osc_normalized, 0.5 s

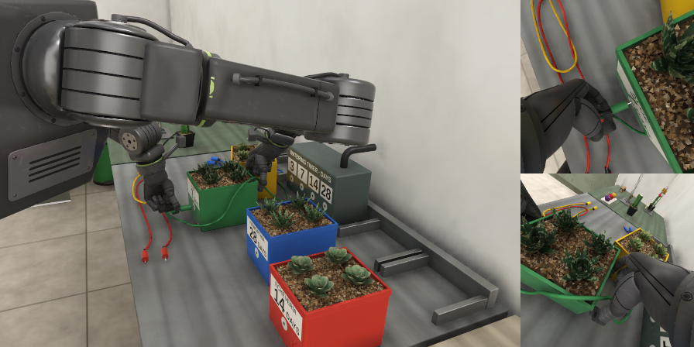R 552 -106 902, -23 5 -97, 61 78 -11, 44, tips 13 0 101, 12 78 102, 5 36 62, -8 33 55, -18 33 50. L 412 19 851, -13 -68 -72, -40 -63 66, 0, tips 14 -32 90, 16 -45 92, 6 -38 52, -8 -36 47, -18 -35 43. Base. Camera -226 -548 1300, 81 44 -38, 48 -88 1

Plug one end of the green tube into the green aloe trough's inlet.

[0.007, 0.007, -0.001, 0.000, 0.000, 0.000, -0.10, 0.000, 0.000, 0.000, 0.000, 0.000, 0.000, 0.000, 0.000, 0.000, 0.000, 0.000, 0.000, 0.000, 0.000, 0.000, 0.005, -0.006, 0.001, 0.006, 0.003, 0.016, 1.00, 0.007, -0.009, 0.000, 0.006, 0.005, -0.006, 0.000, 0.000, 0.000, 0.000, 0.000, 0.000, 0.000, 0.000, 0.000, 0.000, 0.000, 0.000]
